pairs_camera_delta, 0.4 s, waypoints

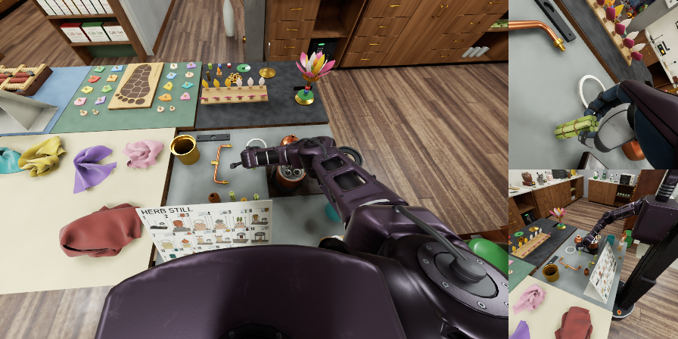R -5 -43 819, 17 46 87, -7 -88 47, 18, tips 13 24 105, 20 55 106, 5 55 106, -8 34 54, -18 32 49. Base. Camera 775, 0 -47 -88

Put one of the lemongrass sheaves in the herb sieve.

position x=-1 y=-10 z=-19 grip=-15 thumb thumb_x=+1 thumb_y=+12 thumb_z=-3 index index_x=-1 index_y=-7 index_z=-2 middle middle_x=+0 middle_y=-7 middle_z=-3 ring ring_x=+0 ring_y=+0 ring_z=-3 little little_x=+1 little_y=+0 little_z=-3 | base forward=+0 left=+0 turn_left=+0.0
